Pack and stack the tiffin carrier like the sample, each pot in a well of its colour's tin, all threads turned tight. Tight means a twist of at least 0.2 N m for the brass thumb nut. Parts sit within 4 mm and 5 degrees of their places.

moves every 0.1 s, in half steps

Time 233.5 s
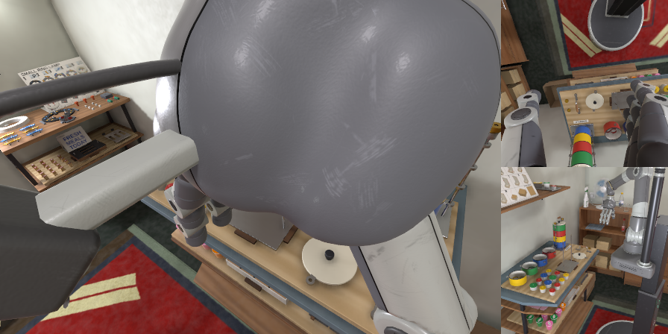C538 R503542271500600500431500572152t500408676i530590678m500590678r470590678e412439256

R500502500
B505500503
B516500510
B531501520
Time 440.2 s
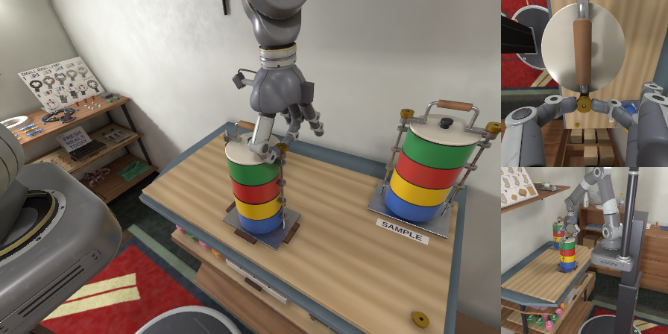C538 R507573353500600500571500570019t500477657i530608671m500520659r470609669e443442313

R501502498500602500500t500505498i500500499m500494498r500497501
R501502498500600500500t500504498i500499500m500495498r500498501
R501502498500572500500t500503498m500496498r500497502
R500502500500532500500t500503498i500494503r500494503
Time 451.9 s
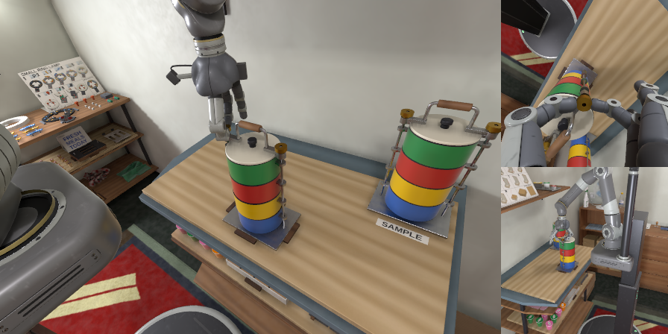C538 R477570375500600500507500600020t500476657i530596676m500519660r470595676e431439315

R500512500
R500508500
hold
hold
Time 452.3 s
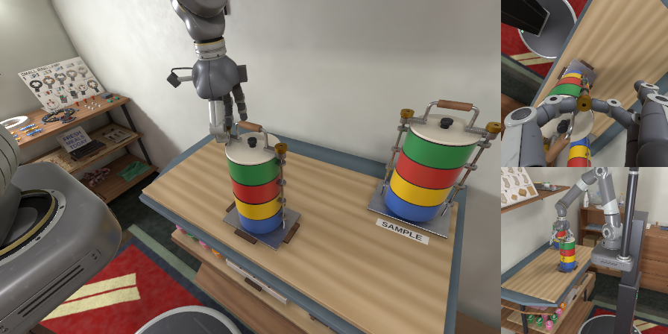C538 R477572375500600500507500600020t500476657i530596676m500519659r470595676e432439315

R500504500500542500500i500499500m500483491
R500502500500584500500
R499502502500596500500t500509496m500484493
R501502502500598500500
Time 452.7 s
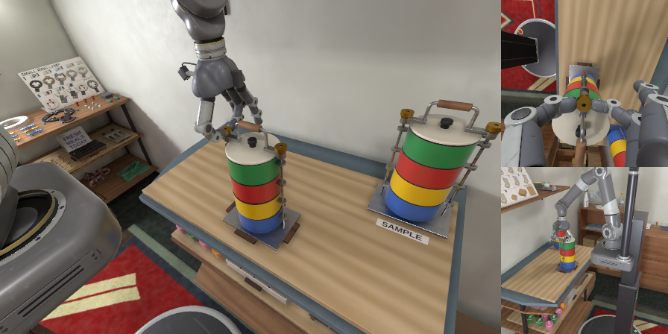C538 R477572375500600500562500578019t500476657i530595676m500519659r470595676e431439316

R502502501500598500500m500485493e497500497
R502502501500598500500
R502504501500588500500t500506497m500490495
R501504502500550500500t500502499m500497499
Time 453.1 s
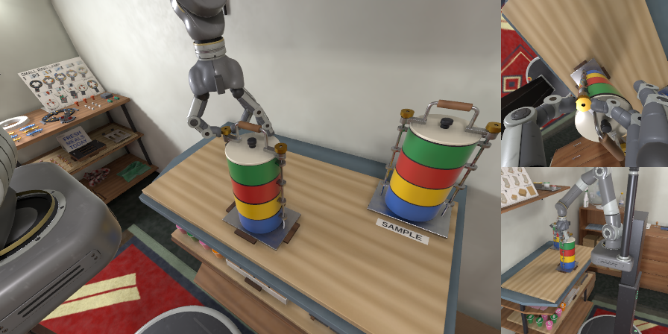C538 R477571375501600500598499522020t500475658i530595676m500519660r470598675e430439316

R501504502499504502500t500499500m500501500
R501504502499454502500t500498500m500502500
R499504502499416502500t500497500m500503500
R499504502499402502500m500503500
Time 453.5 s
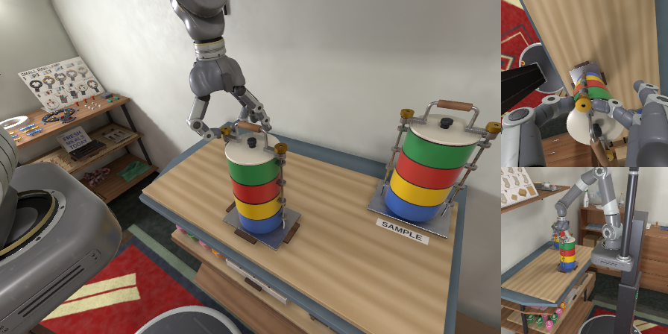C538 R476572376500600500581500559026t500473658i530595676m500522660r470595676e431439316

R500502500499400502500t500498500
R500502500500402500500
R500502500500404500500t500501500i500512494m500502500r500512494
R498502499500404500500t500502500i500530481m500499500r500530481
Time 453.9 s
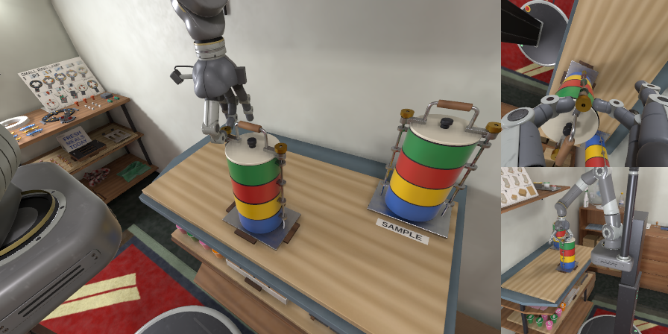C538 R476572376500600500517500598029t500472658i530600674m500524660r470600674e432439315

R500502500500404500500t500506498i500525484m500493497r500525484
R500502500500418500500t500502500i500518486m500499500r500518486
R500504500500488500500t500506498i500503497m500492497r500503497
R500504500500562500500t500509497i500493505m500487494r500493505
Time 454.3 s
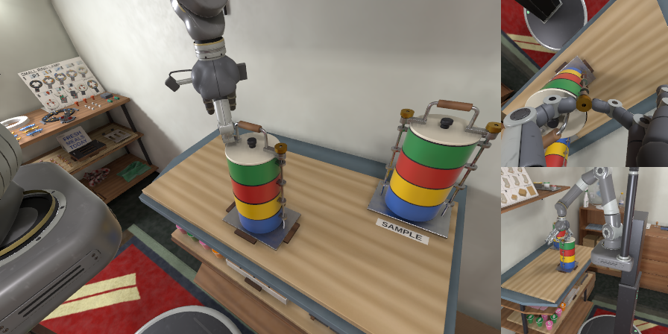C538 R476572376500600500488500599021t500476657i530622659m500520659r470622659e433439314

R500502500500592500500t500511496i500492506m500484492r500492506
R502502501500596500500i500492506m500485493r500492506
R502502501500596500500t500509496i500492505m500488494r500492505
R502502501500596500500t500507497i500492505m500490496r500492505
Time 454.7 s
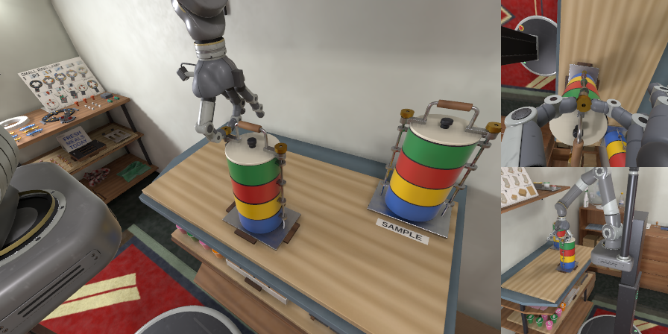C538 R477572375500600500559500581019t500477657i530611667m500519659r470611667e432439316

R502502501500596500500t500506498i500492505m500492497r500492505
R502502501500596500500t500505498i500493504m500493497r500493504
R502502501500594500500t500504498m500495498
R502502501500562500500t500502499i500500499m500498499r500499500
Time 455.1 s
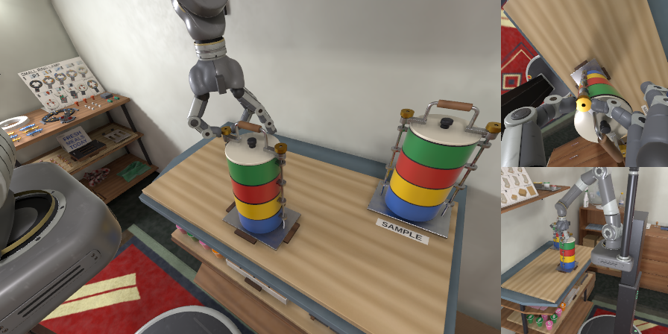C538 R477572375500600500596500529020t500476658i530604671m500519659r470604671e430439317

Rt500500499i500504498m500501500r500504498
R501504502500468500500t500498500m500502500
R501504502500422500500t500497500m500503500
R502502501500404500500r500501499e508500488
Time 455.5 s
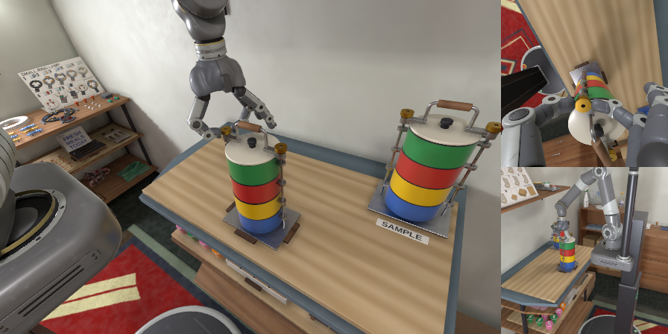C538 R477572376500600500589500546025t500474658i530608669m500521659r470608669e430439317

R500502500500402500500
R500502500500402500500
R498502501500404500500i500502499m500501500r500503499
R498502501500404500500t500505500i500517488m500497500r500517488
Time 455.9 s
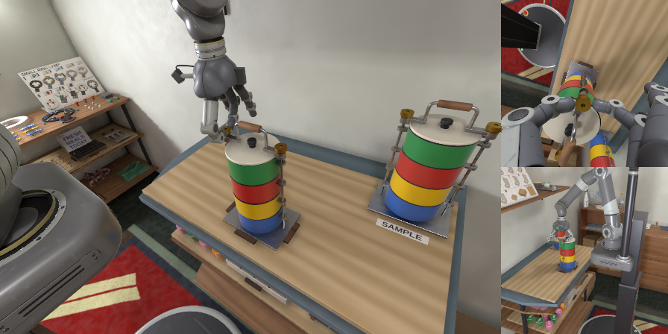C538 R476572376500600500523500597027t500472658i530610668m500523659r470610668e432439315

R498504499500404500500t500505499i500514490m500496499r500514490
R501504498500406500500t500509497i500505496m500489495r500505497
R500502500500464500500t500511495i500494505m500484492r500493505
R502502501500544500500i500492506m500486493r500492506
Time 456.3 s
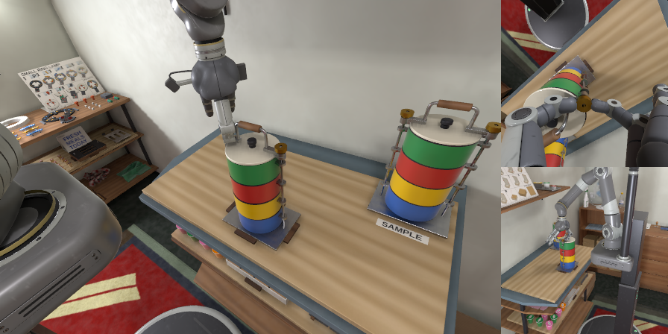C538 R476572375500600500477500597020t500477657i530619662m500520658r470619662e433439314

R502502501500586500500t500509496i500492506m500487494r500492506
R502502501500598500500t500508497i500492506m500489495r500492505
R502502501500598500500t500507497i500492505m500490496r500492505
R502502501500596500500t500506498i500492505m500492497r500492505
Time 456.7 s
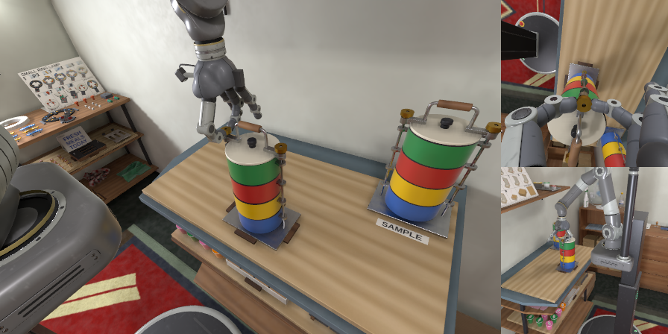C538 R476572375500600500546500589019t500477657i530609669m500519659r470608669e432439315

R502502501500596500500t500505498m500494498r500492505
R502502501500596500500t500504498i500494503m500495498r500492505
R502502501500596500500i500495503r500493504
R502502501500574500500t500503499i500495503m500496499r500495502
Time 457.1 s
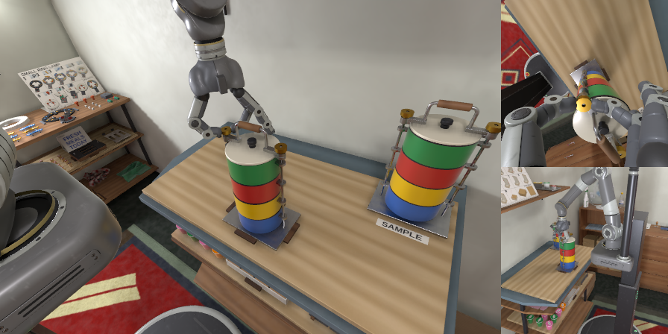C538 R477572375500600500596500527020t500476658i530601674m500520659r470601674e430439317

R502502501500534500500i500496502m500497499r500497501
Ri500499500
hold
Ri500500499r500499500
Rt500502499m500499499
Rt500500499i500499501m500499500r500500501
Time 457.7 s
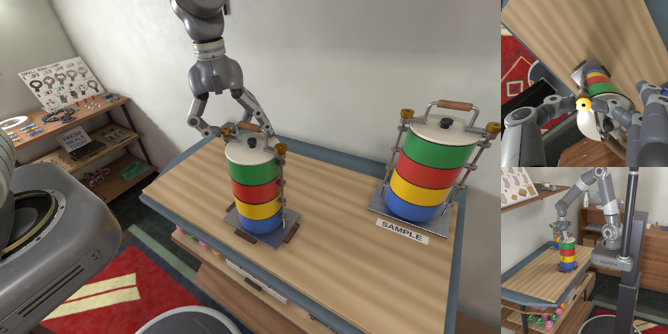C538 R477572375501600500598499519021t500476658i530598675m500520660r470599674e430439317

R502504501499476502500t500498500m500501500r500500501
R502504501499434502500t500497500m500503500
R499504502499408502500t500497500m500504500r500500499
R500502500499402502500m500503500r500499500
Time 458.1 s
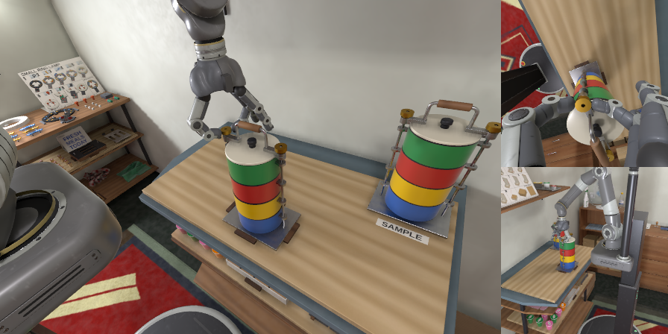C538 R477572375500600500587500550025t500473658i530598675m500522660r470600674e431439316

R500502500500402500500
R498502499500404500500i500505497m500501500r500504498e506500487
R498502499500404500500t500504500i500526482m500499500r500525483
R500502500500404500500t500504499m500497499
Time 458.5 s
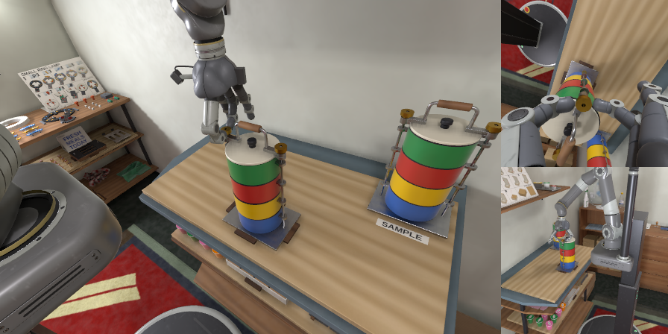C538 R476572375500600500519500598029t500472658i530605672m500524660r470606671e432439315

R498504499500404500500t500502500i500520485m500499500
R498504499500442500500t500502499i500508494m500497499
R500502500500520500500t500507497i500498502m500490495r500497503
R502502501499578502500t500511495i500492506m500482491r500493506
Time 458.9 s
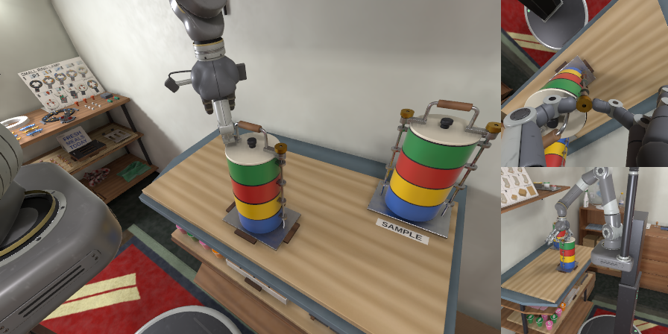C538 R476572375500600500486500599022t500475657i530624658m500521659r470624658e433439314

R502502501499596502500t500511495i500493506m500483491
R502502501500598500500t500510496i500492506m500485493r500492506
R502502501500598500500t500509497i500492506m500487495r500492506
R502502501500596500500t500508497i500492506m500489496r500492506
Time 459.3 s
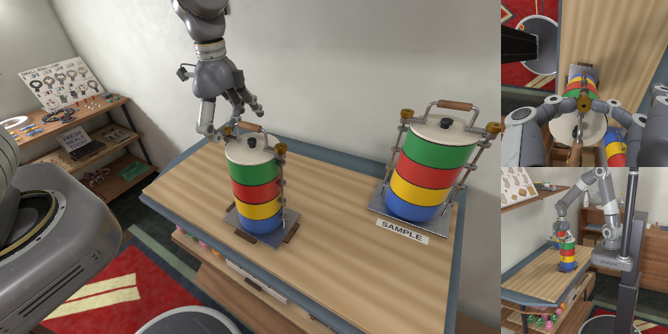C538 R476572375500600500557500582019t500477657i530614666m500519658r470614666e432439316

R502502501500596500500t500507497i500492505m500491496r500492505
R502502499500596500500t500506498i500492505m500492497r500493504
R502502501500582500500t500503498i500496502m500495498r500498501
R502502501500546500500t500501500i500503498m500499500r500504498
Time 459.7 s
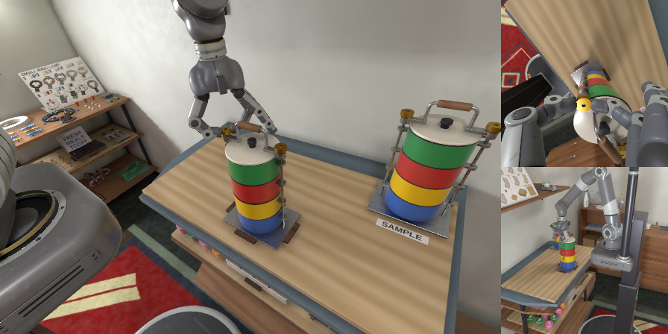C538 R476572375500600500597500525020t500476657i530605671m500519659r470606671e430439317

R502502501500500500500t500499500i500506497m500501500r500505497
R500504500500448500500t500498500i500505497m500502500r500503498
R500504500500412500500t500497500m500503500
R500502500500402500500r500504497
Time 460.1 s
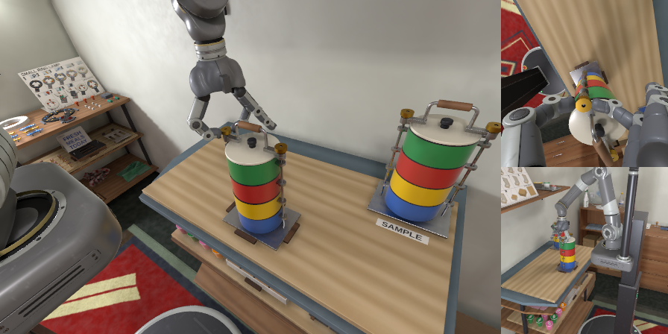C538 R477572375500600500585500553025t500474658i530610668m500522660r470607671e431439316

R499502502500404500500t500499499
R499502502500404500500r500505496
R500502500500404500500i500505496m500501500r500510493
R498502499500404500500t500502500i500514489m500499500r500517487e508498488
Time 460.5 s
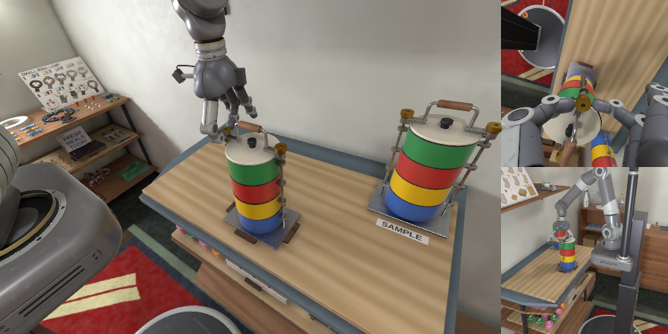C538 R476572376500600500534500594027t500473657i530611668m500523660r470608671e432439315

R498504499500404500500t500506499i500510493m500493497r500514489
R500504500500422500500t500511497i500501500m500485493r500506495
R500502500500496500500t500514494i500492506m500479489r500497502
R500502500500566500500t500510496i500492506m500485493r500493505
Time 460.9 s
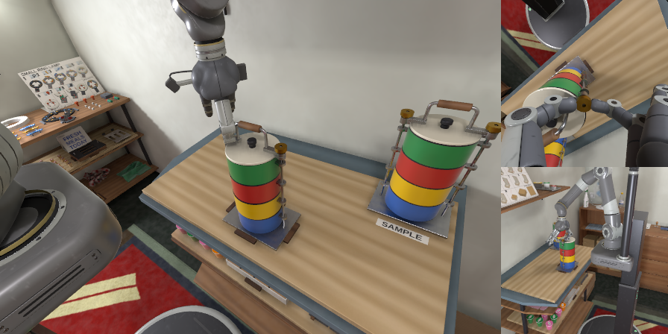C538 R476572376500600500482500598019t500477657i530618663m500519658r470617664e433439314

R502502501500594500500i500493505m500486494r500494504
R502502501500598500500t500508497i500492505m500488495r500497502
R500502500500596500500t500507497i500492505m500489495
R502502501500596500500t500506497i500492505m500491496r500502499
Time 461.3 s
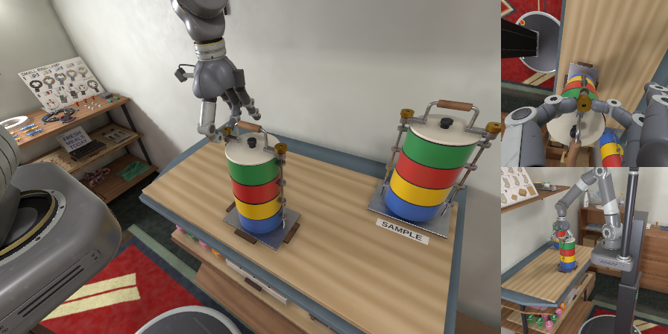C538 R476572375500600500552500585019t500477657i530608670m500519659r470606672e432439315

R502502501500596500500t500505498i500492505m500493497
R502502501500596500500t500504498i500493504m500494498
R502502501500592500500t500503499i500496502m500496499r500501499
R502502501500558500500t500501499i500502499m500498499r500499500
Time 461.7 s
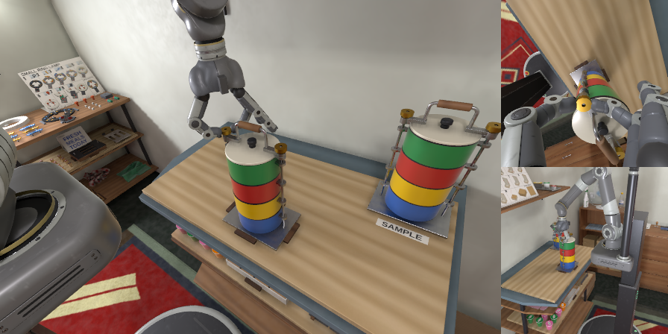C538 R477572375500600500596500528020t500476657i530600675m500520659r470608671e430439317

R502504501500514500500t500499500i500505497m500500499r500499501
R502504501500464500500t500498500m500502500r500499501
R499502502500422500500t500498500m500503500r500500501
R500502500500404500500t500498500
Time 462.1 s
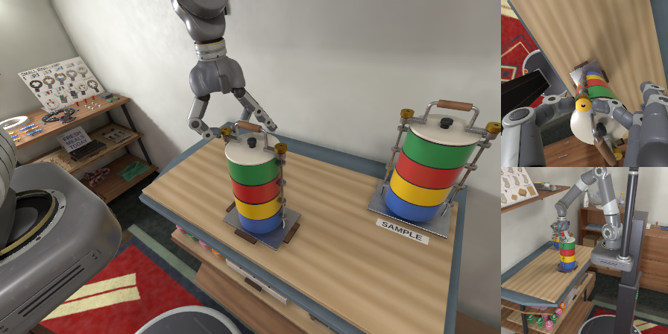C538 R477572375500600500588500548024t500474657i530604672m500521659r470607671e431439316

R500502500500402500500
R500502500500402500500
R500504500500404500500i500503498m500501500r500504497
R498504499500404500500t500505501i500520485m500497501r500519485
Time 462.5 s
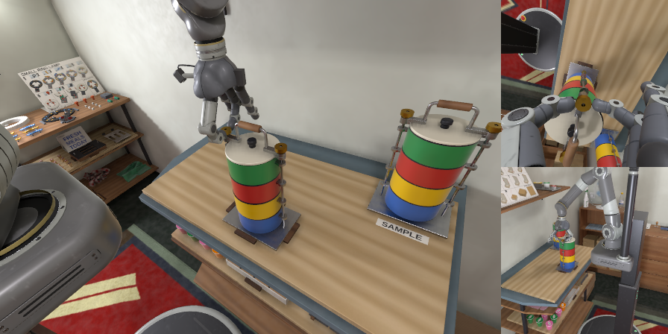C538 R477572376500600501530499595027t500473657i530605671m500523659r470606672e432439315

R498502499500404500500t500505499i500518487m500496499r500518486
R498502499500410500500t500505501i500515488m500497501r500517486e505500489
R499502502500472500500t500503499i500504497m500495498r500508493
R502502501498550499500t500506497i500494505m500490495r500501499
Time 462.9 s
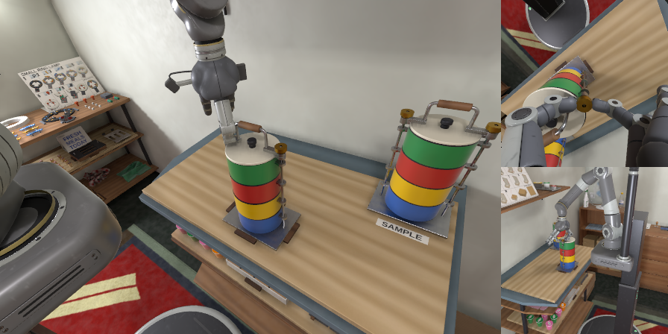C538 R476572375500600501478499598022t500476658i530623658m500521660r470619662e433439314

R502502501498588499500t500508495m500486492r500496503
R502502501500596500500t500507496i500492506m500489494r500494505
R502502501500596500500t500507497i500492506m500490496r500494504
R502502501500598500500i500492505m500491497r500496503
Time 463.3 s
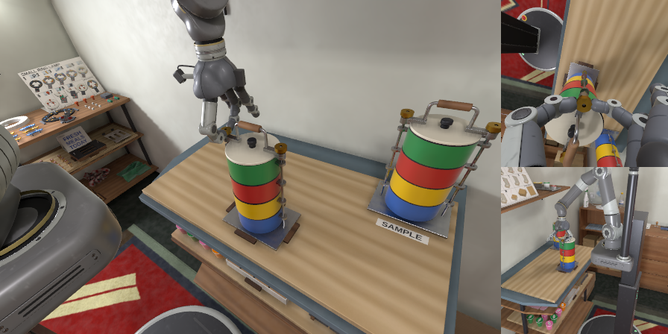C538 R476572375500600500539500592020t500477657i530616664m500520659r470613667e432439316

R502502501500598500500t500506498i500492505m500492497r500497502
R502502501500596500500t500505498i500492505m500493498r500495503
R502502501500594500500i500492505m500494498r500498502
R502502501500570500500t500504498i500492505m500495498r500497502
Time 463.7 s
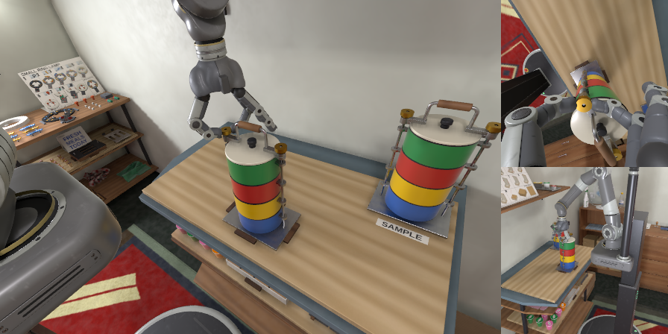C538 R476572375500600500595500532020t500476658i530605671m500520659r470607671e431439317

R502502501500530500500i500492504m500496498r500496502
Rt500503499r500497501
Ri500498501m500497499r500499500
Ri500501499r500499500
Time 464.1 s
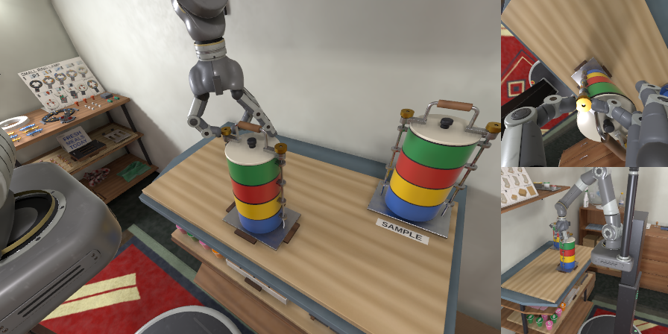C538 R476572375500600500598500519021t500476658i530598675m500520660r470605671e430439317

Rt500502499i500501499m500499499
R502502501500498500500t500500499i500499500m500500499
R502502501500472500500t500498500i500500501m500501500r500499501
R500504500500430500500t500497500m500503500r500501500
R500504500500406500500m500503500
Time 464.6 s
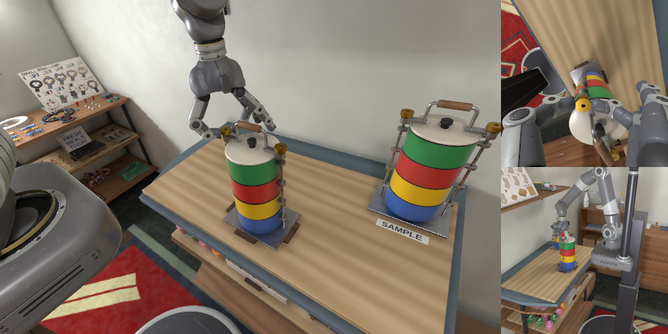C538 R477572375500600500586500552025t500473658i530599675m500522660r470605671e431439317

R500502500500402500500t500498500i500499500
R500502500500402500500
R498502499500404500500i500502499m500501500r500501500
R498502499499404502500t500504500i500527482m500498501r500519486e508500488
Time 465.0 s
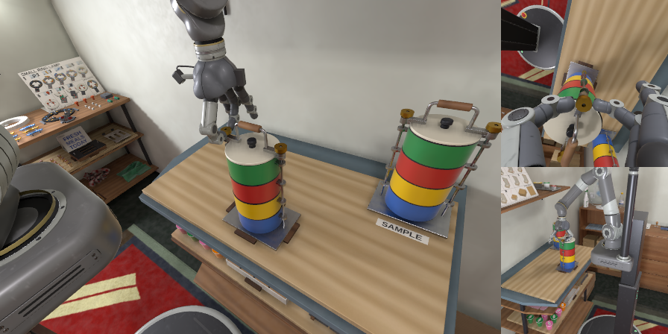C538 R476572376500600500527500596028t500472658i530600674m500524659r470608670e431439316

R498502501500404500500t500504499i500526483m500497499r500517487
R500502500500404500500t500503500i500521485m500499501r500514488
R500502500500450500500t500503499i500506494m500496499r500506495
R502504501500528500500t500506497i500499501m500490495r500501499
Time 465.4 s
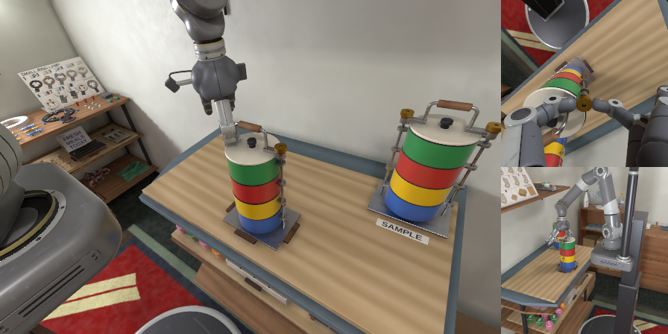C538 R476572375500600500480500598023t500475658i530623658m500521660r470621661e433439314

R502504501500580500500t500510495i500493506m500483491r500496503
R500502500500596500500i500492506m500486493r500492506
R500502500500598500500t500509497i500492506r500492506
R500502500500598500500t500508497i500492506m500489495r500496503
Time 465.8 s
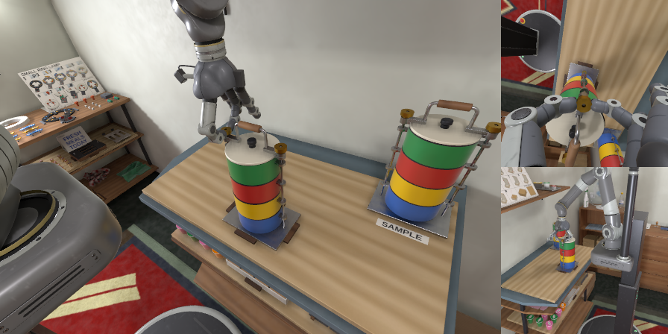C538 R476572375500600500542500591019t500477657i530615665m500519658r470610669e432439315

R502500501500596500500t500507497i500492505m500490496r500499501
R502502501500596500500t500506498i500492505m500492497
R502502501500596500500t500505498i500492505m500493497
R502502501500580500500t500503499i500498502m500496499
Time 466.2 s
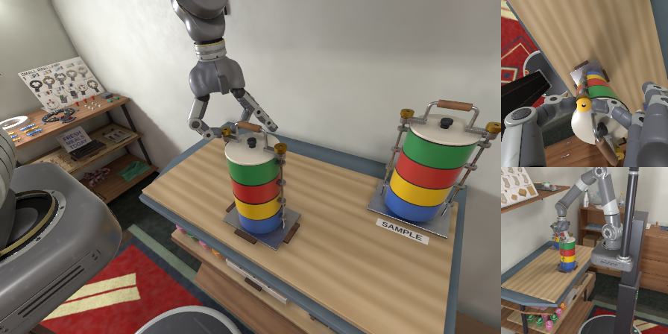C538 R476572375500600500595500530020t500476657i530606671m500520659r470609670e431439317

R502502501500542500500t500501500i500503498m500499500
R502502501500494500500t500499500i500505497m500501500
R502502501500444500500t500498500m500502500
R499504502500412500500t500497499m500503499
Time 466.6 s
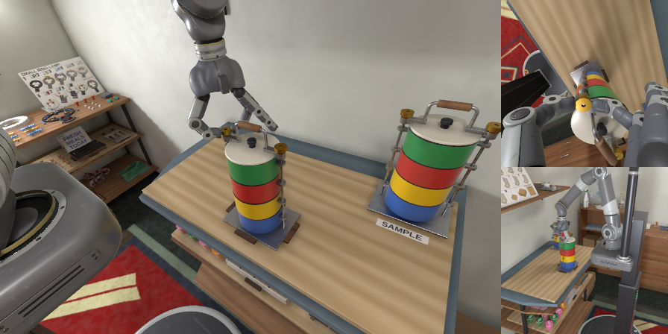C538 R477572375500600500589500547024t500474658i530610668m500521660r470609670e430439317

R500504500500402500500
R500502500500402500500
R500502500500404500500
R498502499500404500500i500506496m500501501r500506495e507500490
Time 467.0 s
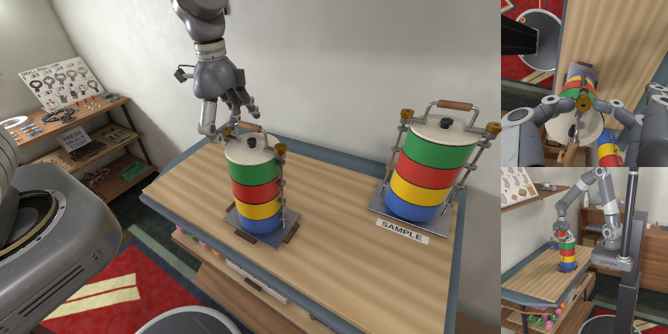C538 R477572376500600500541500591027t500473657i530611668m500523659r470609670e432439316

R498502499500404500500t500502501i500514489r500516487
R500502500500404500500t500505500i500510492m500495499r500513490
R498502501500428500500t500505501i500508493m500496501r500511491
R500504500500504500500t500505499i500502498m500493498r500501499
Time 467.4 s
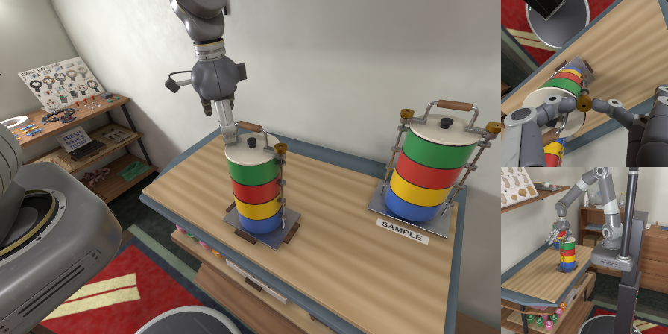C538 R476572376500600500476500597022t500476658i530622659m500521660r470624658e433439314

R502504501500570500500t500508496i500496503m500488494r500497503
R502502501500594500500t500509495i500492506m500485492r500492507
R502502501500598500500t500508496i500492506m500488493r500492506
R502502501500598500500t500508497i500492506m500488495r500492506
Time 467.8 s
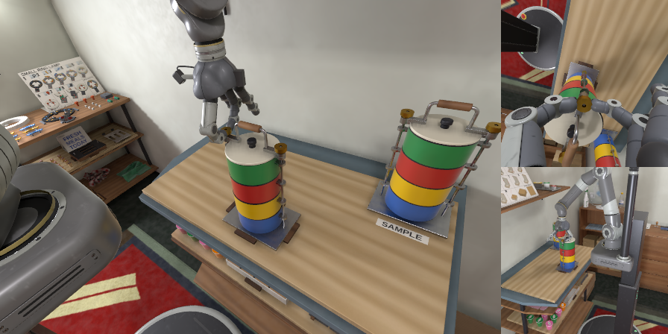C538 R476572375500600500546500589019t500477657i530615664m500520659r470615665e432439315

R502502501500596500500t500507497i500492505m500489495r500492506
R502502501500596500500t500506498i500492505m500491497r500492505
R502502501500596500500t500505498i500492505m500493497r500492505
R502502501500588500500t500504499i500495503m500495498r500497502
